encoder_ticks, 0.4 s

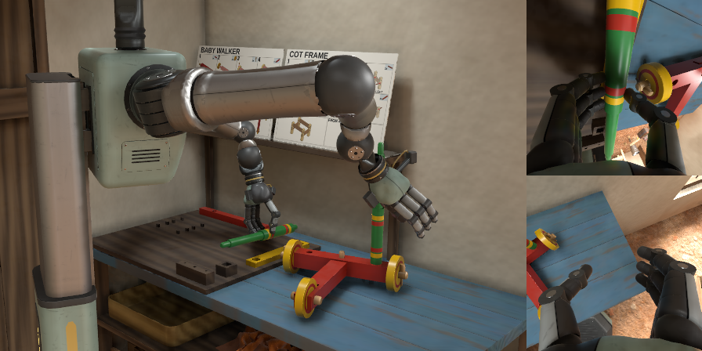R joints 106 56 -116 120 -55 -34 -129, 606 -265 302, 64 -2 -77, 6 -100 7, 65, tips 0 -42 145, 23 41 147, 0 41 147, -23 41 147. L joints 73 64 -100 86 -51 11 -127, 520 369 100, 10 -35 -93, 50 -79 35, 24, tips 0 22 144, 23 -20 147, 0 -20 146, -23 -20 147. Torso joints 825. Base. Camera -228 -1432 731, 37 90 -23, 93 -38 0
3260,2685,727,3416,1423,1665,586,65,0,-42,145,23,41,147,0,41,147,-23,41,147,2876,2782,906,3028,1473,2175,605,24,0,22,144,23,-20,147,0,-20,146,-23,-20,147,825,0,0,2048

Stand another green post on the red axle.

3259,2686,727,3417,1423,1665,586,66,0,-43,145,23,41,147,0,41,147,-23,40,147,2845,2795,962,2994,1498,2319,717,9,0,-1,134,23,-5,142,0,-9,142,-23,-7,142,825,0,0,2048
